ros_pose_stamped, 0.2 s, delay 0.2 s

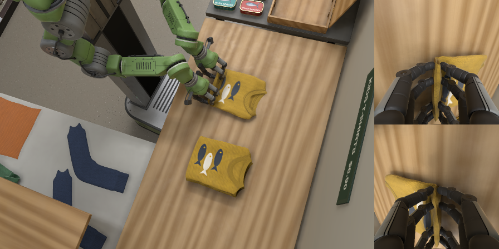R 426 -100 830, 40 5 -91, -91 -13 -40, 4, tips 18 -12 146, 18 8 144, -18 11 145, -18 -12 146. L 410 15 830, 41 5 -91, 90 13 41, 7, tips 18 12 145, 18 -10 145, -18 -11 145, -18 13 146. Base. Camera 753 -487 2052, -28 19 -94, 87 46 -17
right_pose: {position: {x: 0.4262, y: -0.1002, z: 0.8296}, orientation: {x: -0.738, y: 0.642, z: -0.138, w: 0.153}}
right_gripper: {position: 0.0043}
right_thumb: {thumb_x: 0.0184, thumb_y: -0.0121, thumb_z: 0.1455}
right_index: {index_x: 0.0184, index_y: 0.0083, index_z: 0.1437}
right_middle: {middle_x: -0.0184, middle_y: 0.0108, middle_z: 0.1450}
right_ring: {ring_x: -0.0184, ring_y: -0.0120, ring_z: 0.1456}
left_pose: {position: {x: 0.4101, y: 0.0150, z: 0.8299}, orientation: {x: 0.641, y: 0.738, z: 0.158, w: 0.140}}
left_gripper: {position: 0.0067}
left_thumb: {thumb_x: 0.0180, thumb_y: 0.0124, thumb_z: 0.1454}
left_index: {index_x: 0.0184, index_y: -0.0103, index_z: 0.1448}
left_middle: {middle_x: -0.0184, middle_y: -0.0105, middle_z: 0.1449}
left_ring: {ring_x: -0.0184, ring_y: 0.0135, ring_z: 0.1461}
base: {forward: 0.0000, left: 0.0000, turn_left: 0.000}

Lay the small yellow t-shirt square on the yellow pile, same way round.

right_pose: {position: {x: 0.4242, y: -0.1002, z: 0.8322}, orientation: {x: -0.739, y: 0.642, z: -0.138, w: 0.153}}
right_gripper: {position: 0.0259}
right_thumb: {thumb_x: 0.0185, thumb_y: -0.0226, thumb_z: 0.1464}
right_index: {index_x: 0.0184, index_y: 0.0225, index_z: 0.1468}
right_middle: {middle_x: -0.0184, middle_y: 0.0231, middle_z: 0.1463}
right_ring: {ring_x: -0.0184, ring_y: -0.0229, ring_z: 0.1463}
left_pose: {position: {x: 0.4083, y: 0.0147, z: 0.8334}, orientation: {x: 0.641, y: 0.738, z: 0.158, w: 0.140}}
left_gripper: {position: 0.0276}
left_thumb: {thumb_x: 0.0180, thumb_y: 0.0231, thumb_z: 0.1465}
left_index: {index_x: 0.0184, index_y: -0.0234, index_z: 0.1465}
left_middle: {middle_x: -0.0184, middle_y: -0.0250, middle_z: 0.1468}
left_ring: {ring_x: -0.0184, ring_y: 0.0239, ring_z: 0.1465}
base: {forward: 0.0000, left: -0.0001, turn_left: 0.000}
